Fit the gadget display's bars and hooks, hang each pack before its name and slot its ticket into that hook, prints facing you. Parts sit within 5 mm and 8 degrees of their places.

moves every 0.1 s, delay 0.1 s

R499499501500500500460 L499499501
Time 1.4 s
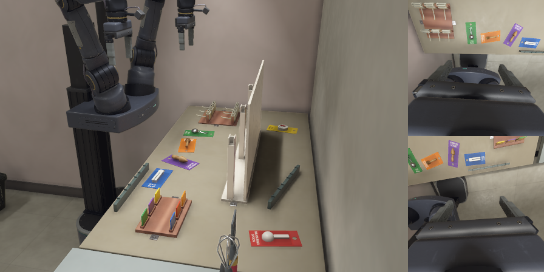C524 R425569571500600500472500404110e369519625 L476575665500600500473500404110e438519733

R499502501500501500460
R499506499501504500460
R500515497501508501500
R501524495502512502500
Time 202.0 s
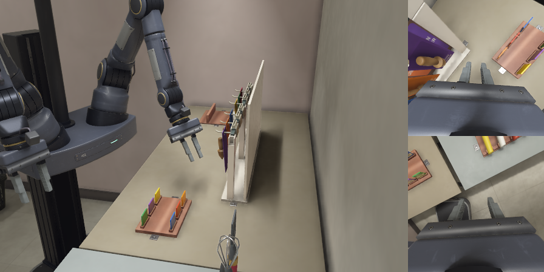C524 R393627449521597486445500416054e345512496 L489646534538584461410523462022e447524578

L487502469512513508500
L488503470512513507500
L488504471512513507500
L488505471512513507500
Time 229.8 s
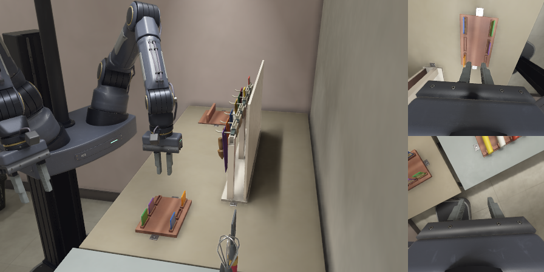C524 R393627449521597486445500416054e345512496 L463644504501600501402501520022e447534561

L471529468
L479531477
L486531486
L494525495
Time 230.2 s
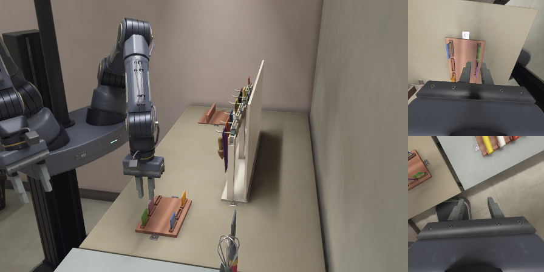C524 R393627449521597486445500416054e345512496 L452657490500600500402500520022e441546548

L499515499
hold
L500501502
hold
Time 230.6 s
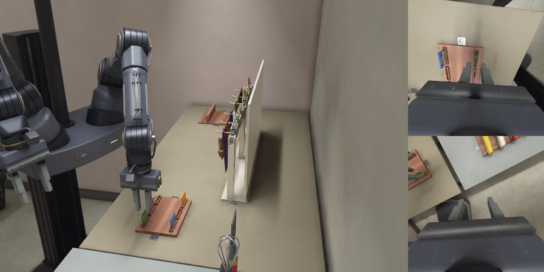C524 R393627449521597486445500416054e345512496 L450664488500600500402500520022e441551544

hold
L500504501500501500500
L500509502
L500512502
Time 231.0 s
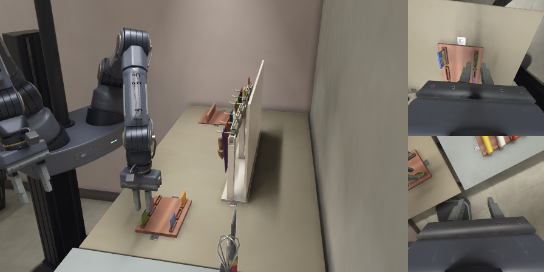C524 R393627449521597486445500416054e345512496 L450665488500600500402500521022e441551544

L501510502500500500497
L500507501
hold
L500500501500500500497
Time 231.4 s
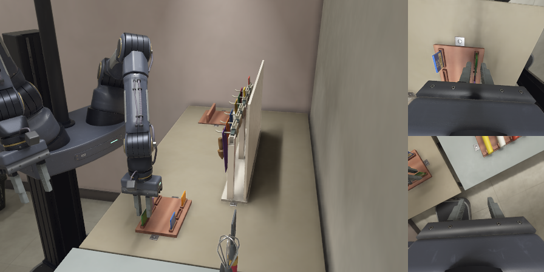C524 R393627449521597486445500416054e345512496 L450670489500600500402500521019e442554543

L500499501
L500499501500500500497
L499499501
L499499501499500500497
